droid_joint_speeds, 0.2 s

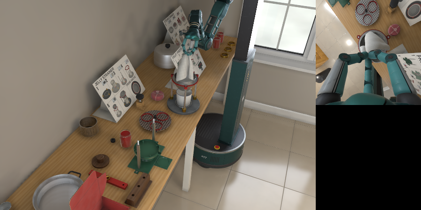R joints -76 29 131 27 -105 156, 139 449 1202, 5 34 -94, 45 -85 -28, 2, tips 0 -8 149, 8 4 149, -9 5 149. Torso joints 812. Base. Camera -516 2085 2144, 37 -70 -61, -88 -47 0

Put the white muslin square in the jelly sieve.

[-0.03, -0.05, 0.31, 0.01, -0.23, 0.14, 0.97, 0.000, 0.000, 0.000, 0.000, 0.000, 0.000, 0.000, 0.000, 0.000, 0.000, 0.000, 0.000, 0.00]
